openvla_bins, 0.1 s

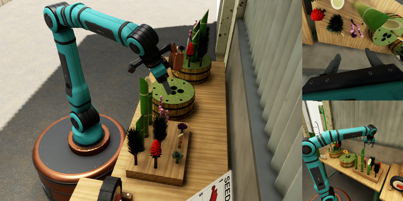R 54 -60 1048, 36 64 68, -33 -59 74, 75. Camera 971, 0 -79 -62

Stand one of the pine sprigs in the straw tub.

122 143 128 128 136 132 174
